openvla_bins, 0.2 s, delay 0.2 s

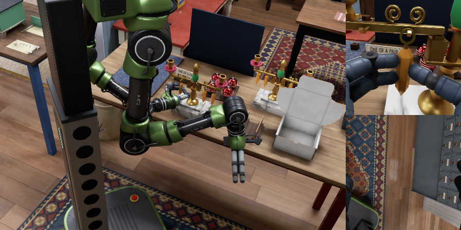R 228 204 1321, 6 100 4, -17 5 -98, 126, tips 0 -75 146, 12 74 147, -12 74 147. L 38 -134 1806, 43 -58 69, 90 32 -29, 10, tips 0 14 130, 12 -13 131, -12 -13 131. Base. Camera 1221, 5 -75 -66

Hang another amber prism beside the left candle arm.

128 128 128 128 128 128 255 128 128 128 128 128 128 128 128 128 120 138 115 127 129 128 40 128 129 128 128 127 128 128 127 128 128 128 128
